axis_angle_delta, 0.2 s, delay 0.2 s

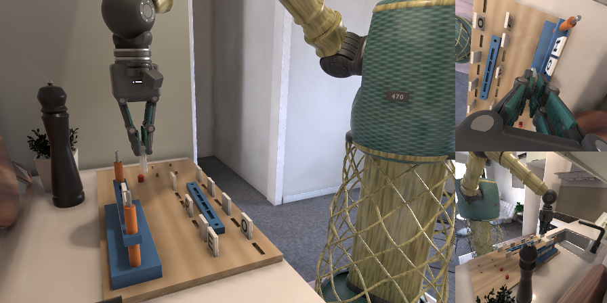R 885 -303 218, -1 0 -100, 88 -47 -1, 7. Base. Camera 1230 186 381, -74 -60 -30, -63 78 0

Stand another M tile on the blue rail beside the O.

position: 2.7 -3.4 -3.5; rotation: -0.52 -0.43 -0.73 0.7; gripper: 0.0
base: 0.0 0.0 0.0
